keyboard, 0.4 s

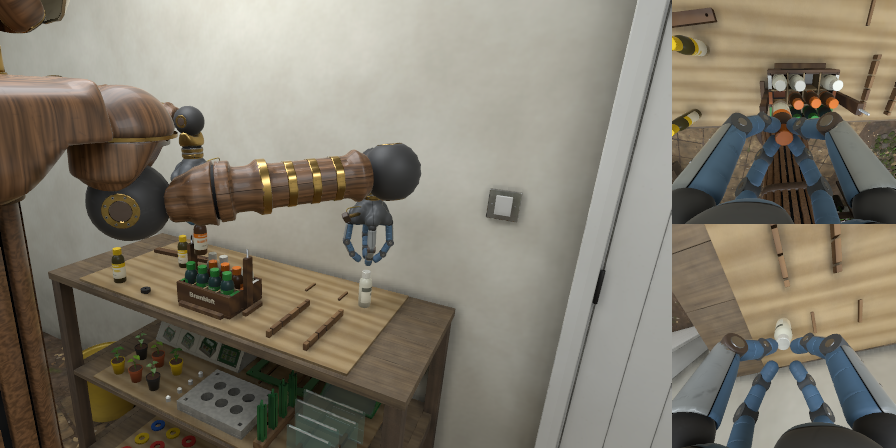R 115 486 1214, 0 100 0, -6 0 100, 31, tips 0 -26 179, 26 0 179, 0 25 179, -25 0 179. L -385 399 1240, 7 100 -3, 95 -5 31, 19, tips 0 19 177, 20 0 178, 0 -20 178, -19 0 178. Base. Camera 1497, 1 30 95, 100 -5 0

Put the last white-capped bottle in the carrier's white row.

R> a1 f23 s1 z5 thumb 0 -2 0 index 3 0 0 middle 0 3 0 ring -2 0 0 L> f14 x15
